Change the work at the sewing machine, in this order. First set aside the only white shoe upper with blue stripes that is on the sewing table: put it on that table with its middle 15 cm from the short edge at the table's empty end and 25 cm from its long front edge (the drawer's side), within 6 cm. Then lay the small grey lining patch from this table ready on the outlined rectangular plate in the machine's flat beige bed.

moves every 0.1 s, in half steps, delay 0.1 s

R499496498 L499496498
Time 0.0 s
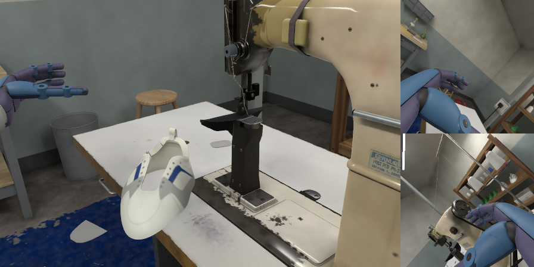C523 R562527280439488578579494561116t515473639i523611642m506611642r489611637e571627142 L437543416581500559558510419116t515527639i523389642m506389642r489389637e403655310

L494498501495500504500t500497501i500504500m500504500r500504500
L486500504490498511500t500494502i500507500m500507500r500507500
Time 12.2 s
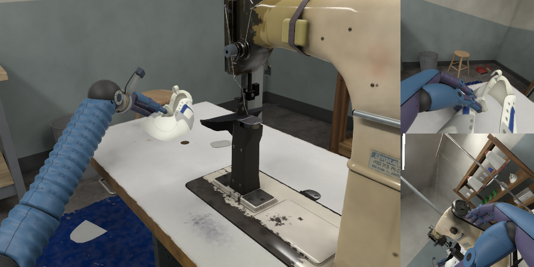C523 R562527280439488578579494561116t515473639i523611642m506611642r489611637e571626142 L468594510573557537545500411000t522462644i524446645m504455641r490459635e403620366

Lt497465491i495524488m501506496r500498501
Lt494494500i499504495m502488500r499481503
Lt493527501i501481498m502473501r499467503
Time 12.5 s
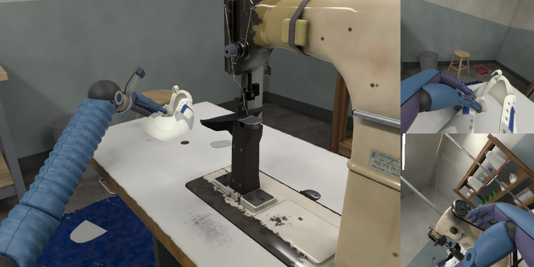C523 R562527280439488578579494561116t515473639i523611642m506611642r489611637e571626142 L468594510573557537545500411000t521461644i522445645m505454641r490458636e403620366

Lt494539499i501479498m501470501r500465501
Lt496539496i500473498m500478499r501476498
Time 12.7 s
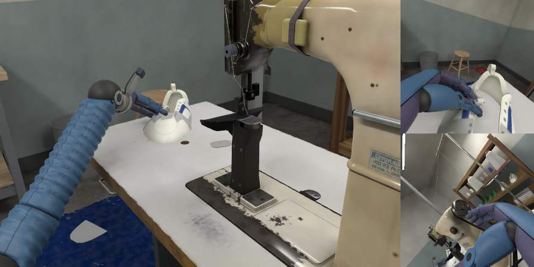C523 R562527280439488578579494561116t515473639i523611642m506611642r489611637e571626142 L468595510573558537545500411026t517476645i523435643m506435642r489434638e403620366

Lt497527494i500486499m500486499r501482498
Lt499510498i500495500m500494500r500488498
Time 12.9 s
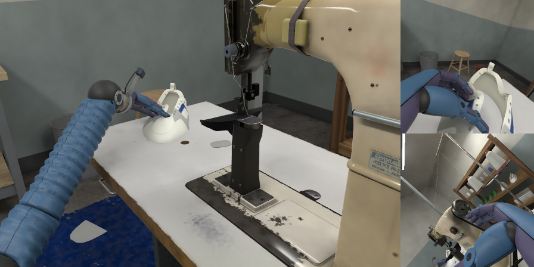C523 R562527280439488578579494561116t515473639i523611642m506611642r489611637e571626142 L468595510573558537545500411067t515501643i523418642m506420642r490418637e403620366

Lt500498500r500492499
Lt501494501r500502501
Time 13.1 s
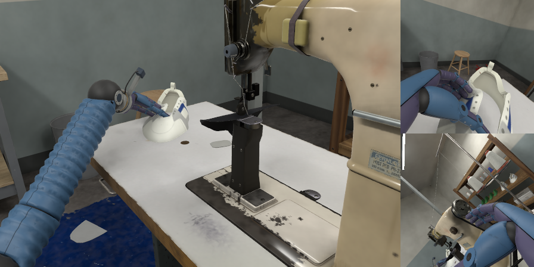C523 R562527280439488578579494561116t515473639i523611642m506611642r489611637e571626142 L468595510573558537545500411075t514507641i523416642m506417642r490410636e403620366

Li500501500m499499500r500506501
Lr500507501
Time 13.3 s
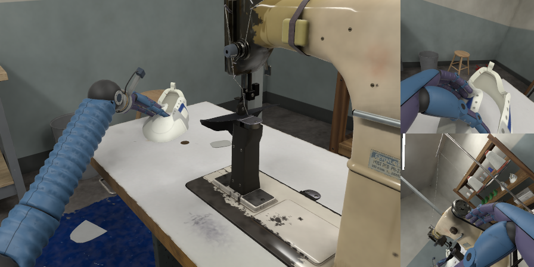C523 R562527280439488578579494561116t515473639i523611642m506611642r489611637e571626142 L468595510573558537545500411069t515501643i523417642m506417642r490411637e403620366

hold
hold
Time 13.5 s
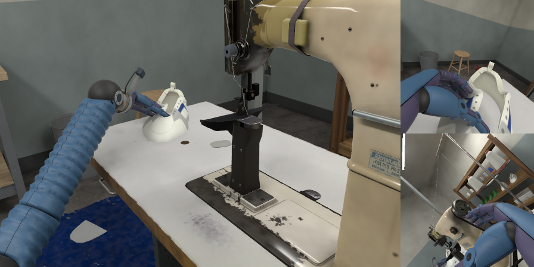C523 R562527280439488578579494561116t515473639i523611642m506611642r489611637e571626142 L468595510573558537545500411068t515500643i523417642m506417642r490415637e403620366

Lm500499501r499502500
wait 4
L501494497
Lr500501501
hold
L501496497
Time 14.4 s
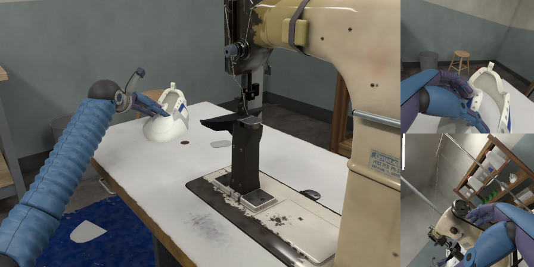C523 R562527280439488578579494561116t515473639i523611642m506611642r489611637e571626142 L468594510573558537545500411068t515500643i523417642m506417642r489416638e403620366

Lm501499500
hold
R498492496 L499490498m500501500r500500499
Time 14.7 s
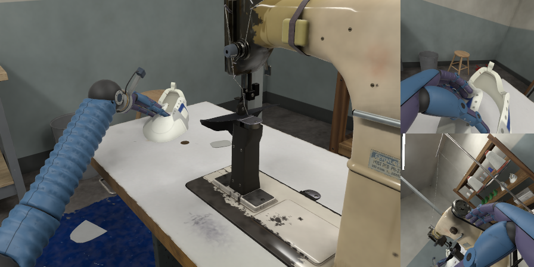C523 R562527280439488578579494561116t515473639i523611642m506611642r489611637e571626142 L468594510573558537545500411068t515500643i523417642m506416643r489417638e403620366

R498482496e498488501 L499478498502500499500e520492496
R498468496502500499500e496472500 L499462498e532478493
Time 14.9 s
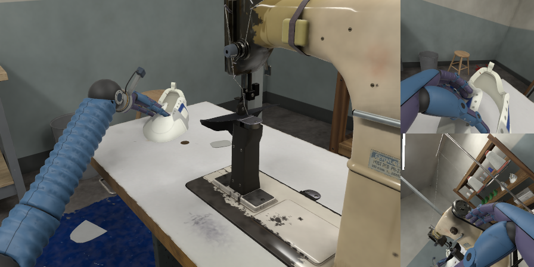C523 R562526280439488578579494561116t515473639i523611642m506611642r489611637e571626142 L468594510573558537545500411068t515500643i523417642m506417643r489417637e403620366

R498454494e495456498 L501448497e534462494
R498448494e498450501 L500444496r500499500e531456495
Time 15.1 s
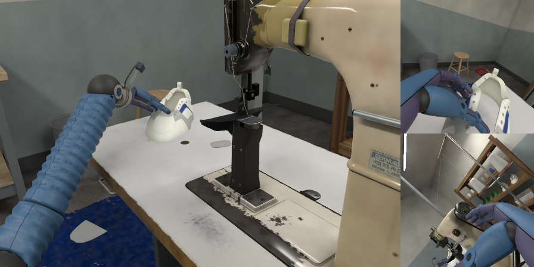C523 R562522280439488578579493561116t515473639i523611642m506611642r489611637e571624142 L468589510573557537545500411068t515500643i523417642m506417643r489417637e406618365

R498444496e500450504 L498444496500500500500e529454496
R499448498e499452503 L499448498e524454496
